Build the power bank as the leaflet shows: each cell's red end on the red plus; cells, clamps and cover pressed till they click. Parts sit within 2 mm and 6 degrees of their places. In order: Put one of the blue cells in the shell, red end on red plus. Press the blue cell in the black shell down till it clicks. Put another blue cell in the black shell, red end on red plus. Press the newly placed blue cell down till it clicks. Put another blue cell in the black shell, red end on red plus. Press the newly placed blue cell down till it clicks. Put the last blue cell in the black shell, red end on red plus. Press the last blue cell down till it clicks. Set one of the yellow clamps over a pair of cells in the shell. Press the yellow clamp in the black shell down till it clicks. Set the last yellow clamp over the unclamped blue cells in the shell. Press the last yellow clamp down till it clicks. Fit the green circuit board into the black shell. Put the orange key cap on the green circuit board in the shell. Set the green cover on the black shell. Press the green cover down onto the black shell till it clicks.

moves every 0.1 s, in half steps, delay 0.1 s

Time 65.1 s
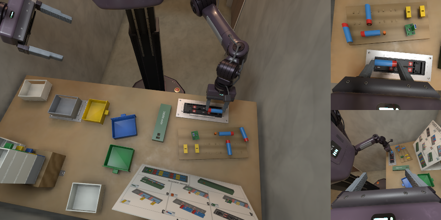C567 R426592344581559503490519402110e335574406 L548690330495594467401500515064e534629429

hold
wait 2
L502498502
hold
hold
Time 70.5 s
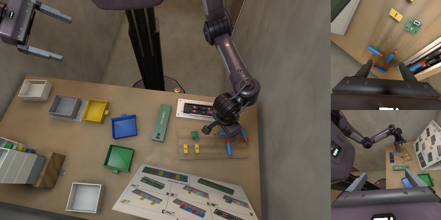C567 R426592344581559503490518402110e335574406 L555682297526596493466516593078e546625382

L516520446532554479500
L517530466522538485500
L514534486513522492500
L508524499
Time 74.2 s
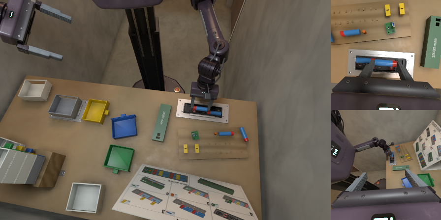C567 R426592344581559503490519402110e335573406 L531690333495595468401500516064e533626436

hold
hold
L502506502
L502514502
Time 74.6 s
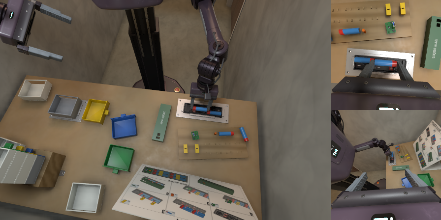C567 R426592344581559503490519402110e335574406 L531691333495595468401500516064e533626436

L502516500
L502516500
L502514502
L502510502500500502510
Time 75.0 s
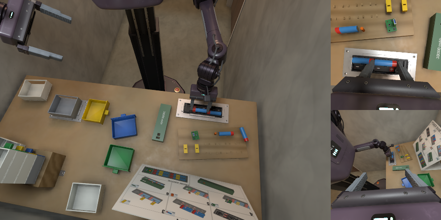C567 R426592344581559503490519402110e335574406 L531695332495595468401500516064e535626436

L500506502500500502506
hold
L502502502
hold
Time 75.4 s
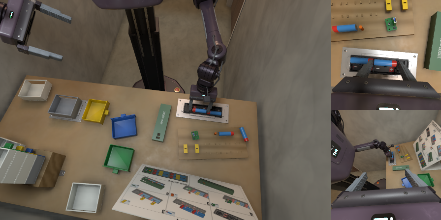C567 R426592344581559503490518402110e335574406 L531695333494595468401499516074e535626436

hold
L502498502
L502488502
L501480504
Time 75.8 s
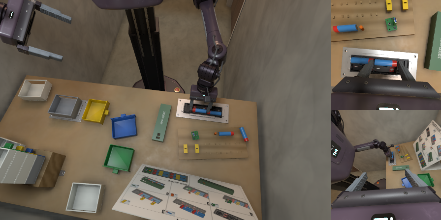C567 R426592344581559503490519402110e335574406 L531694333494595468401499516070e534626436

L499486504
L500496502
hold
hold
L502498502500500500464
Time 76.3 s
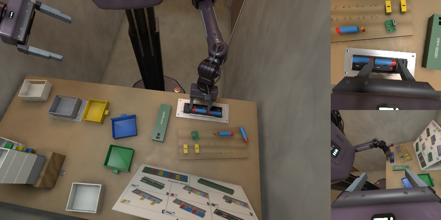C567 R426592344581559503490519402110e335574406 L531693333494595468401499516070e534626436

hold
L502500502
hold
hold
hold
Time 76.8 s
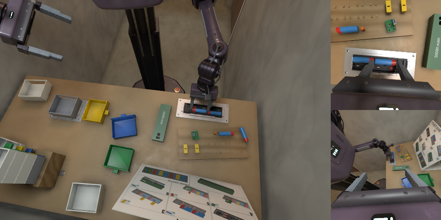C567 R426592344581559503490519402110e335574406 L531693333494595468401499516052e534626436

hold
hold
hold
L502508502
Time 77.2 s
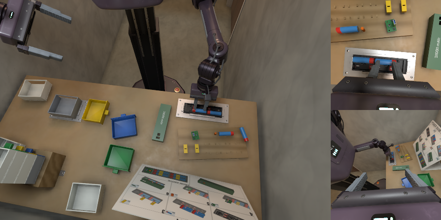C567 R426592344581559503490519402110e335574406 L531693333494595468401499516034e534626436

L502518502
L502522502
L500520502
L500516502
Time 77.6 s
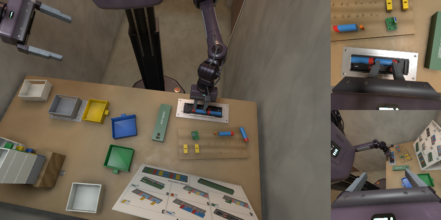C567 R426592344581559503490518402110e335573406 L531696333494595468401500516034e535625436

L500512502500500500500
hold
hold
L500490500
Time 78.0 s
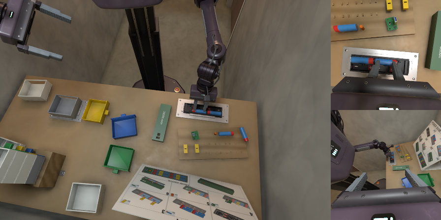C567 R426592344581559503490518402110e335573406 L531696333495594467401500516034e536625437

L502466500502498502540
L509446493504484503540
L518446489508468503540
L534456477512448504540
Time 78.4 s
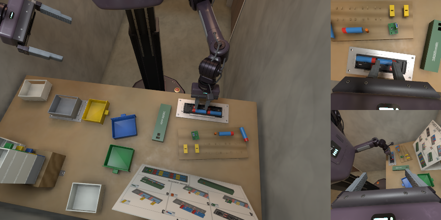C567 R426592344581559503490519402110e335574406 L533686331497595470400498503043e527628433

L547470469516432502535
L559482460514426502500
L566486455510424500500
L571490456509424497500
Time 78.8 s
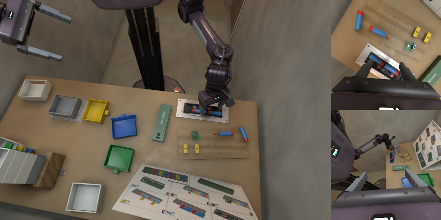C567 R426592344581559503490519402110e335574406 L545682323509598481413498451078e522632419

L571494456507426495500
L571496456503426492500
L570498454502426490500
L569502456498426488500
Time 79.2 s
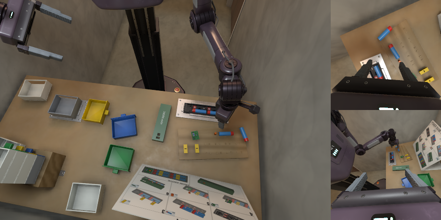C567 R426592344581559503490518402110e335574406 L560681312521598494454504412078e535632405

L567506458496428485500
L560514465494428485500
L553520470492430485500
L540530480492450487500
